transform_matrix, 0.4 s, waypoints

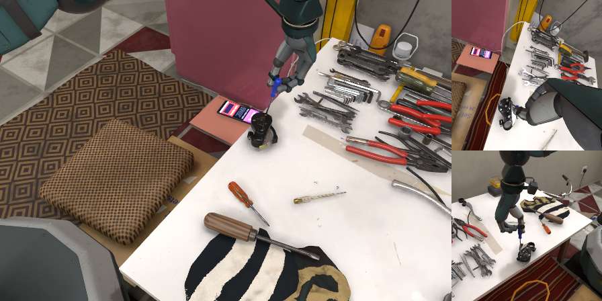R 660 -275 541, -47 24 -85, 76 -38 -53, 0, tips 28 42 123, 18 60 107, 4 48 120. Camera 80 -556 1086, 53 37 -76, 58 -82 0
matrix: 0.452 0.759 -0.468 0.660 0.892 -0.384 0.239 -0.275 0.001 -0.525 -0.851 0.541; gripper: 0.000; thumb: 0.028 0.042 0.123; index: 0.018 0.060 0.107; middle: 0.004 0.048 0.120

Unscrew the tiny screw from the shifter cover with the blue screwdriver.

matrix: 0.421 0.775 -0.472 0.661 0.907 -0.361 0.216 -0.274 -0.003 -0.519 -0.855 0.539; thumb: 0.021 0.045 0.123; index: 0.018 0.059 0.107; middle: 0.004 0.047 0.120
